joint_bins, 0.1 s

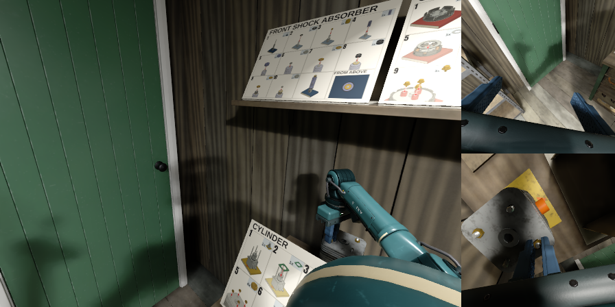R joints -28 61 58 74 -123 106 163, 202 -715 232, 0 0 -100, 42 91 0, 12. L joints 29 61 13 131 -92 83 -21, 418 265 499, 68 -51 -53, -73 -55 -41, 110. Torso joints 479. Base. Head -50 17. Camera 90 -71 693, 62 -73 -29, -76 -64 0

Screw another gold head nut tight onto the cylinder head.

128 128 128 128 128 128 128 63 128 128 128 128 128 128 128 255 128 128 128 128 128 128
